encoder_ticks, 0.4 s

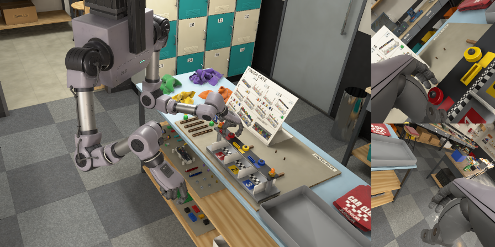R joints 9 18 125 16 -96 10, 481 -331 324, 0 0 -100, 100 0 0, 43, tips 15 18 124, 23 76 125, 5 76 125, -11 40 65, -27 38 59. L joints -5 -6 105 -32 -73 45, 423 318 157, -1 2 -100, -71 -71 0, 50, tips 15 -12 124, 23 -77 125, 5 -77 125, -11 -40 64, -27 -37 58. Torso joints 783. Base. Camera 918 -1062 1203, -40 72 -57, 86 51 4
2155,2255,3465,2230,959,2165,43,15,18,124,23,76,125,5,76,125,-11,40,65,-27,38,59,1986,1985,3247,1682,1212,2558,50,15,-12,124,23,-77,125,5,-77,125,-11,-40,64,-27,-37,58,783,0,0,2048

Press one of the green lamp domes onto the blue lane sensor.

2156,2254,3465,2230,959,2164,42,15,18,124,23,76,125,5,76,125,-12,40,65,-27,38,59,2013,1982,3328,1682,1114,2516,47,15,-16,124,23,-78,125,5,-78,125,-11,-40,66,-27,-38,59,783,0,0,2048
